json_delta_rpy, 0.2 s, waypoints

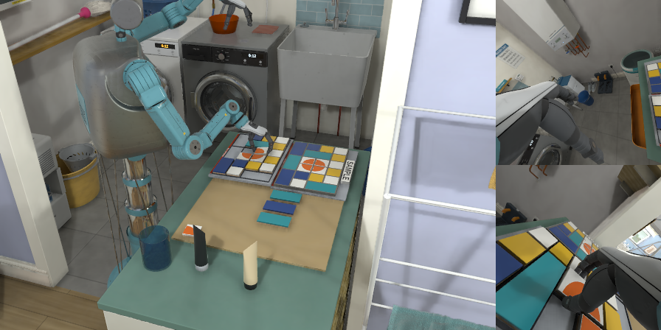R 497 -240 46, 13 -12 -98, 70 -69 18, 49, tips 15 14 124, 21 78 125, 5 79 126. L 538 62 497, 0 0 -100, -100 0 0, 96, tips 15 12 123, 21 -106 124, 4 -106 125. Base. Camera -360 -1849 1084, 38 77 -52, 89 -45 -1

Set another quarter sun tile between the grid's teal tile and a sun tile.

{"right": {"position": {"x": 0.4, "y": 0.4, "z": 0.4}, "rotation": {"roll": -0.2, "pitch": 0.3, "yaw": 0.0}, "grip": 0.57, "thumb": {"thumb_x": -0.2, "thumb_y": -3.3, "thumb_z": 0.1}, "index": {"index_x": 0.2, "index_y": 3.0, "index_z": 0.1}, "middle": {"middle_x": 0.0, "middle_y": 3.3, "middle_z": 0.0}}, "left": {"position": {"x": -0.2, "y": 0.1, "z": 0.9}}}
